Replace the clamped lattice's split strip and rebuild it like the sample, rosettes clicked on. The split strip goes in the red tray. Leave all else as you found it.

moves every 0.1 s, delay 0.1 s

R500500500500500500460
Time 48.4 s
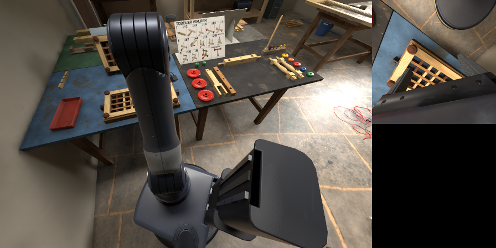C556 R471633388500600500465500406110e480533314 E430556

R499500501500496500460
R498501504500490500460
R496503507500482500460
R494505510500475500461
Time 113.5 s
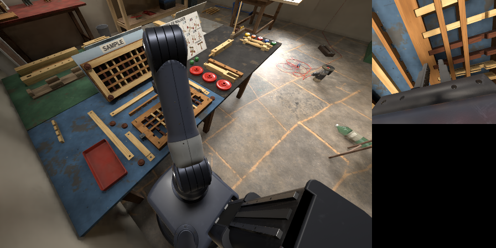C556 R469653397499600501573501432023e489543332 E454556

R533509470
R521517480
R508523491
R503521497
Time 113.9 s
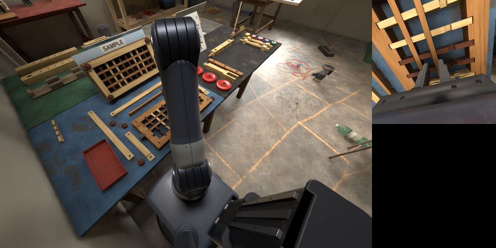C556 R482658385499600501573501432023e495539326 E454556

R501514499
R500507500
hold
hold
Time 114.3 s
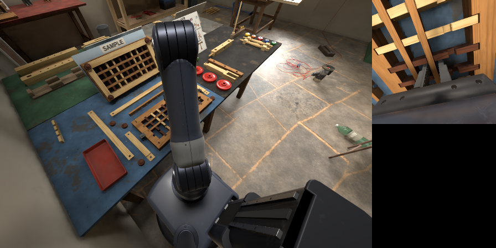C556 R483665384500600500573500432023e494541330 E454556

hold
R500499500500500500477
hold
hold
hold
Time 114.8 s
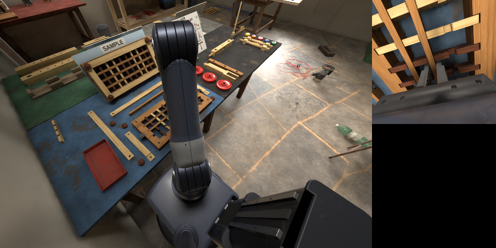C556 R483664384500600500573500432012e494541330 E454556

hold
hold
R500492499
R500477499
R500475500
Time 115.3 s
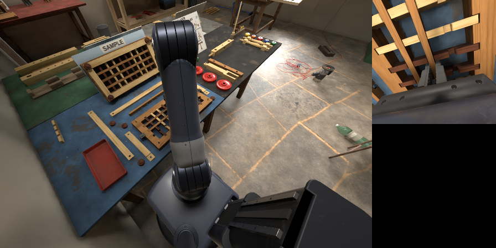C556 R483663384500600500573500432011e494541329 E454556

R501486500
hold
hold
hold
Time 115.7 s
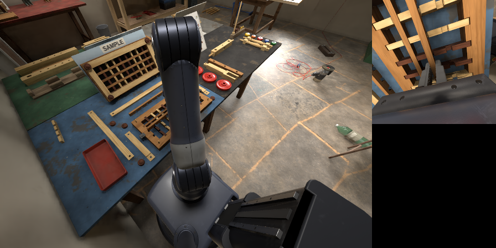C556 R483657384500600500573500432011e495538325 E454556

R497488502
R492477507
R481477518
R469484528
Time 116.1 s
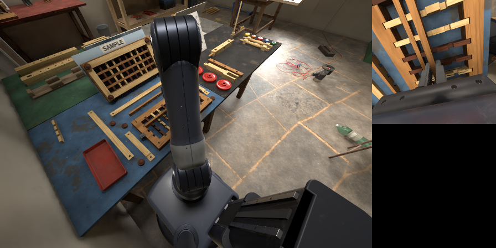C556 R480651387500600501573501432011e495537324 E454556

R463492533
R461497535
R461502535
R464507532
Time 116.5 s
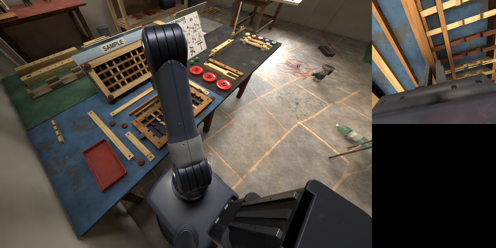C556 R464648401500600500573500432011e488543332 E454556

R475517523
R487527512
R495532504
R499533501
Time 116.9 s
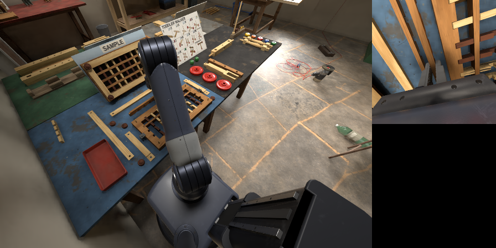C556 R454657410500600500573500432011e481554342 E454556

R501525500
R501515499
R501507499
R501501499
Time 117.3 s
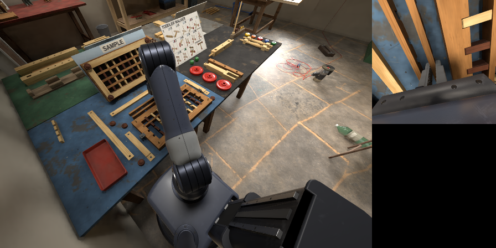C556 R454666410500600500573500432011e479559346 E454556

hold
hold
R501501499500500500514
R501501499500500500512
hold
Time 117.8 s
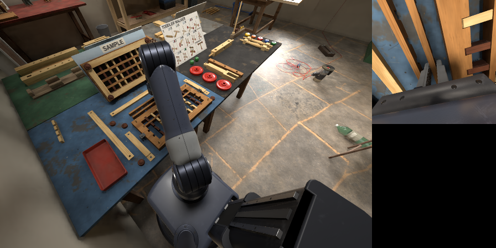C556 R454667410500600500573501432020e479559346 E454556

hold
R500492499
R500481500
R504473497
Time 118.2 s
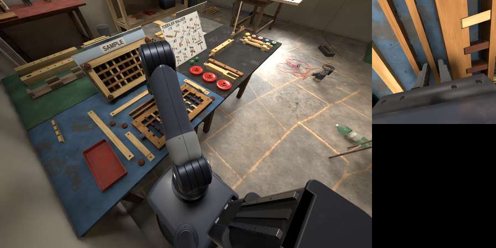C556 R454665410500600500573500432023e479558345 E454556

R510470491
R519476482
R530485472
R537496466
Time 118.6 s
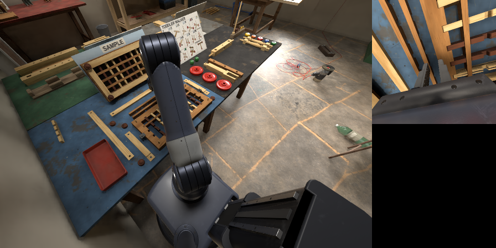C556 R460654405500600501573501432023e483550339 E454556

R537503466
R529511473
R516521485
R506524494
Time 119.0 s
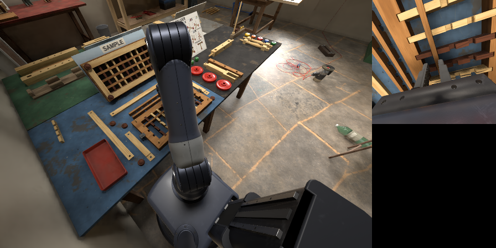C556 R474657392499600501573501432023e490542331 E454556

R502519498
R500511500
R500505500
hold
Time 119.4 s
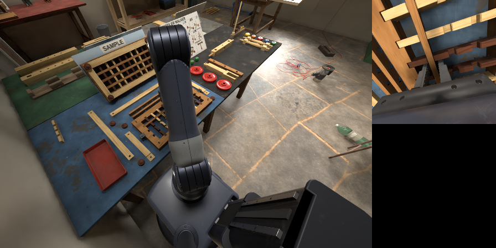C556 R475664391500600500573501432023e490545334 E454556

hold
R500499499500500500477
hold
hold
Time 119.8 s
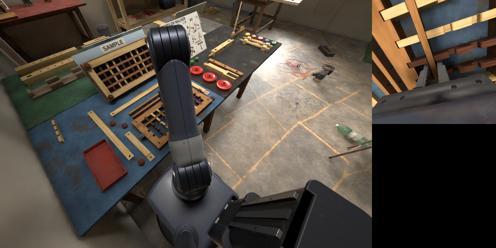C556 R474664391500600500573501432013e490545334 E454556

hold
R501497500
R501485500
R500473500
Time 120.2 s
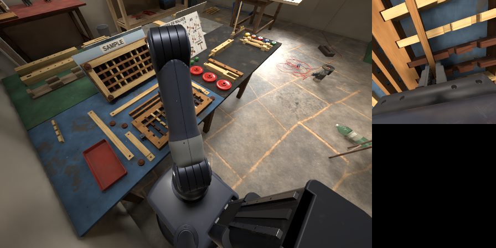C556 R475663391500600500573500432011e490545334 E454556

R500479499
R500493499
R500499500
hold
R501497500
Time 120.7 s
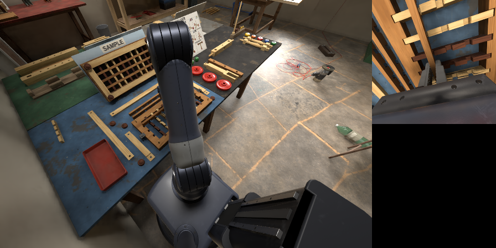C556 R474657391500600500573500432011e491542330 E454556

R500488499
R498479501
R488479510
R477484521
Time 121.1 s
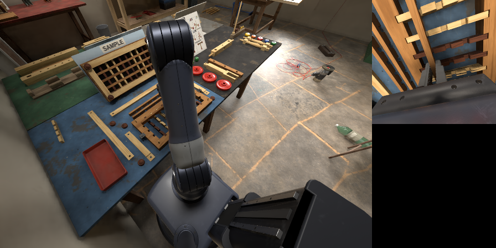C556 R474652392500600501573501432011e492540328 E454556

R468491529
R465496532
R464499533
R464500533
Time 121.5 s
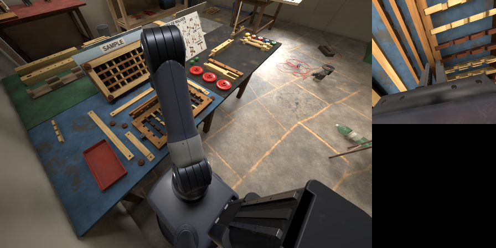C556 R462647403500600500573500432011e486546334 E454556

R464504533
R466510531
R472521525
R481530518
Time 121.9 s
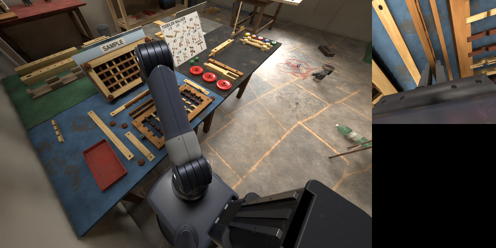C556 R446650418500600500573500432011e477560346 E454556

R490532509
R498528502
R501520499
R501513499
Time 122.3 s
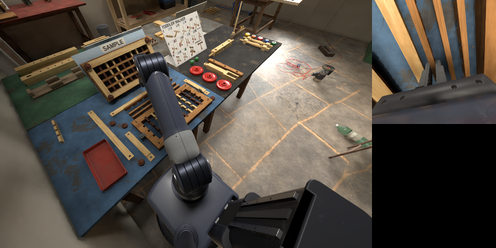C556 R440663423500600500573500432011e473571352 E454556

R500506500
hold
R501500499
hold
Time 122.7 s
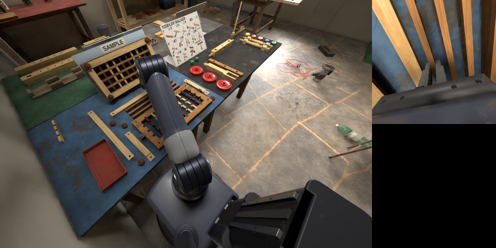C556 R440666423500600500573501432011e472572353 E454556

R501500499500500500515
R501500499500500500506
hold
hold
R500498499500500500506
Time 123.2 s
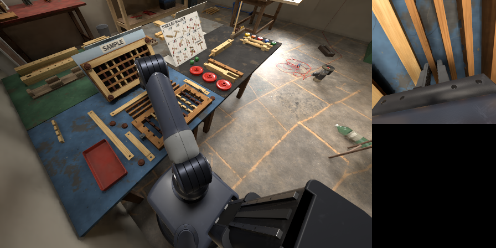C556 R441667423500600500573501432017e472572353 E454556

hold
hold
hold
R501497500
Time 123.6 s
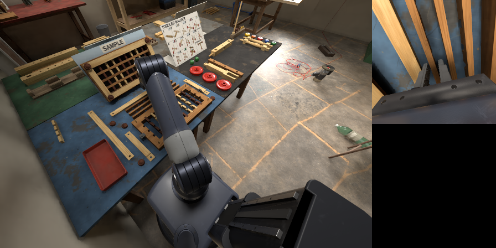C556 R440666423500600500573500432023e472572353 E454556

R501487500
R502476498500502500500
R507472489500511500500
R514474478500522500500
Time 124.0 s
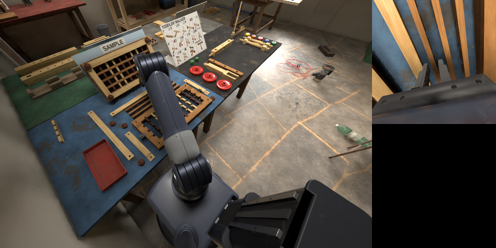C556 R441660422500600500571500430023e473569351 E454556

R521481467500530500500
R527490459500533500500
R529496456500534500500
R529498456500534500500
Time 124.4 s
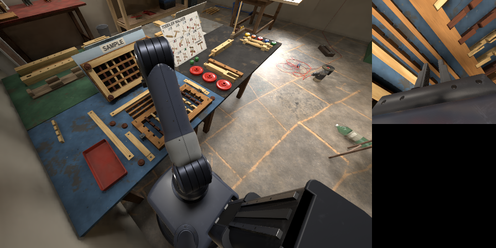C556 R451653407499600501532501405023e479554341 E454556

R528499457499533500500
R528499456499533500500
R529500456500534500500
R529500456500534500500
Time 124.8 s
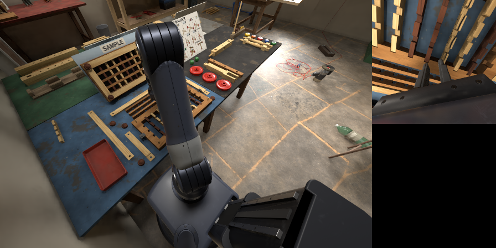C556 R463653388499600501481501402023e486542328 E454556

R528503457499533500500
R526507460499531500500
R517516474499522499500
R509523487499513499500
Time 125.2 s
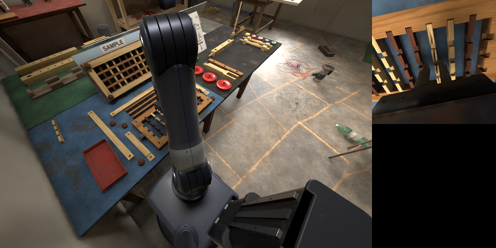C556 R474656370499600501438500421023e492534317 E454556

R503523495500506500500
R501515499
R500508499
R500502500
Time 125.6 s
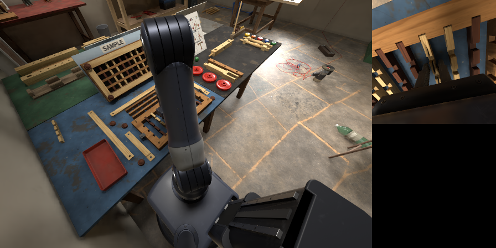C556 R476664368500600501432500427023e491536321 E454556

hold
hold
R500500500500500500477
hold
hold
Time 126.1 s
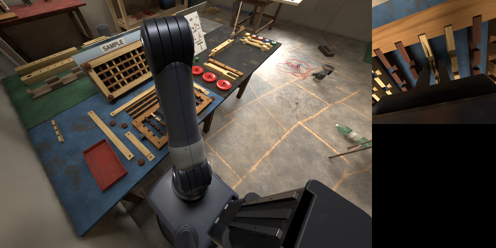C556 R475665368500600501432500427016e491537322 E454556

hold
hold
hold
R501491499
R501477499
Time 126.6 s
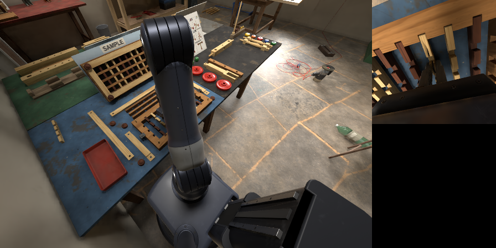C556 R475665368500600501432500427011e491537322 E454556

R500475500
R500487500
hold
hold
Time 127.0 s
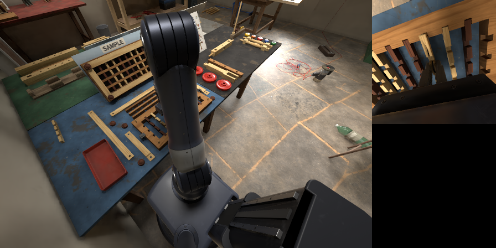C556 R475657368500600501432500427011e493534316 E454556

R495491495
R488484489
R477485478500501500500
R468492468
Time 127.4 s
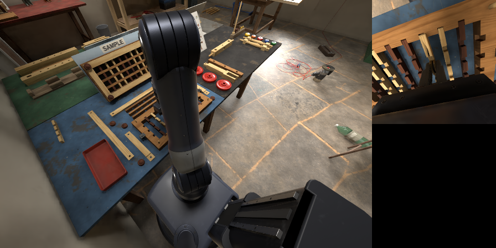C556 R473653366500600501432501427011e493532312 E454556

R464496464500501500500
R462499463
R462500464499502501500
R462500464
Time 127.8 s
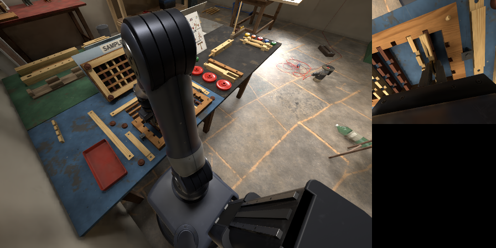C556 R457651351500600501431501428011e489530303 E454556

R461500463
R462500463500501500500
R462500463500502501500
R462500463
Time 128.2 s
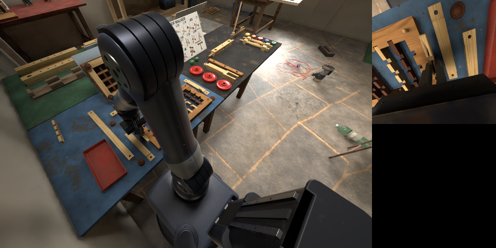C556 R441651335500600501429501429011e484530298 E454556

R462500464499501501500
R462500464499502500500
R462500464
R462500464500501501500
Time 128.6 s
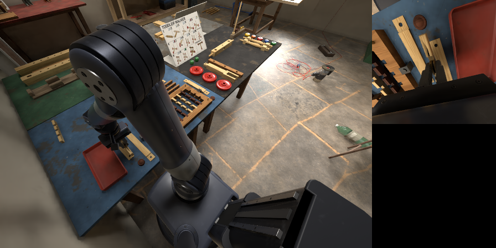C556 R424651319500600501427501431011e476531294 E454556

R464502465500501501500
R466505467
R474509476499501500500
R484511486
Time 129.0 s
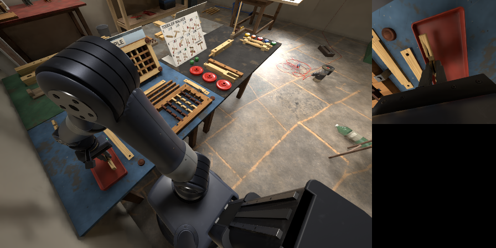C556 R408652304500600501427501432011e467535290 E454556

R493508494
hold
hold
hold
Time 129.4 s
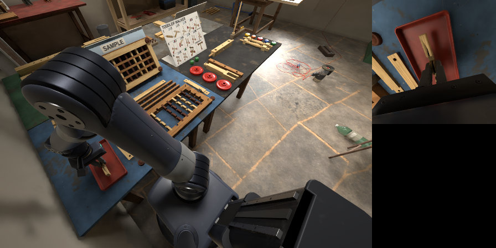C556 R403656300500600500426500433011e462537289 E454556

hold
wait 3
R502507500
R503515500500501501500
R502519500
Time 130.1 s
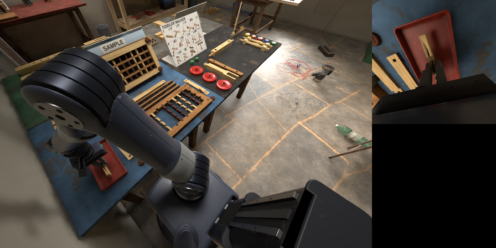C556 R404658300500600500426500433011e461537289 E454556

R501517501
R501514501
R501509500
hold
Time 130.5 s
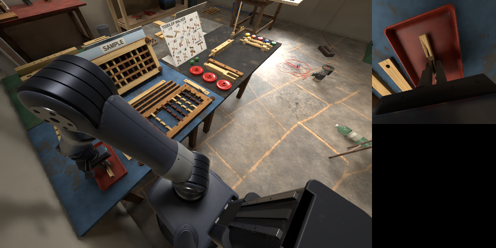C556 R404665300500600500425500433011e457540290 E454556

R501500500
hold
hold
R501499500500500500514
R501499500500500500512
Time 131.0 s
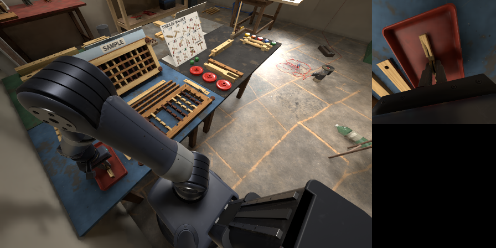C556 R404666300499600500425500433011e456541290 E454556

hold
hold
R500493501
R501482501
